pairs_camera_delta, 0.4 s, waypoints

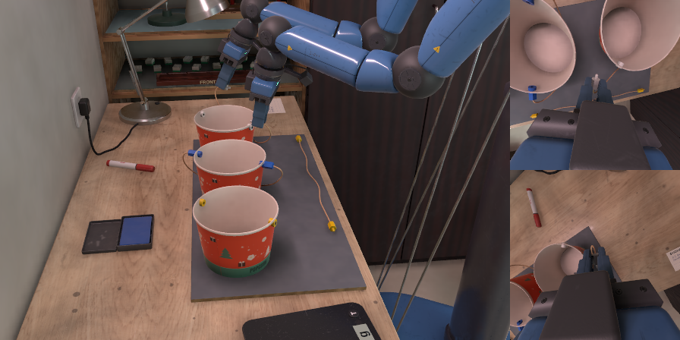R -90 -243 1439, -40 77 50, 28 -42 86, 14. L 11 -122 1254, -15 77 62, 27 -57 77, 14. Base. Camera 1506, -1 -87 -50

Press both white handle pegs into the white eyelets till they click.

R: position x=-62 y=+35 z=-20 rotation rx=-6.9 ry=+11.0 rz=+7.3 grip=-14 | L: position x=-10 y=+11 z=+8 rotation rx=-4.7 ry=+14.5 rz=+3.9 grip=-14 | base forward=+0 left=+0 turn_left=+0.0
